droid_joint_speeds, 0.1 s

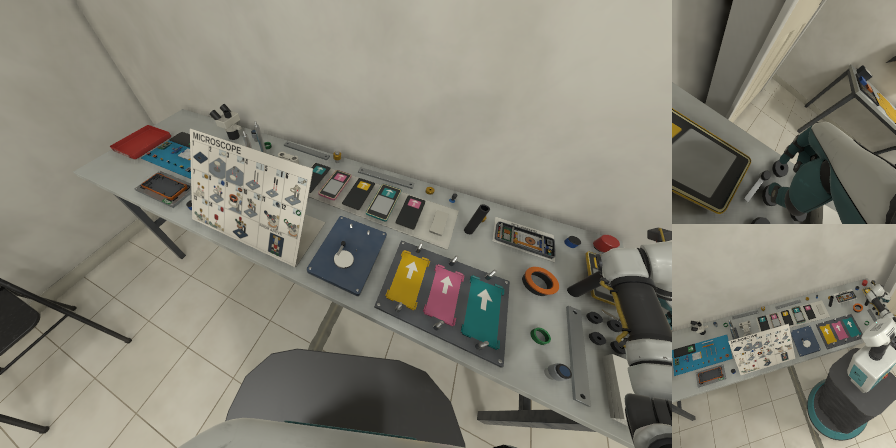R joints 17 49 67 10 -91 95, 351 -693 60, 0 0 -100, -37 -93 0, 15, tips 15 26 124, 15 69 126, 6 43 74, -10 40 66, -22 39 59. Torso joints 325. Base. Camera 92 2 658, 61 7 -79, 10 -99 -1

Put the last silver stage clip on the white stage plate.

[0.10, -0.14, -0.28, -0.19, 0.22, -0.02, 0.84, 0.000, 0.000, 0.000, 0.000, 0.000, 0.000, 0.000, 0.000, 0.000, 0.000, 0.000, 0.000, 0.000, 0.000, 0.000, 0.000, 0.000, 0.000, 0.00]
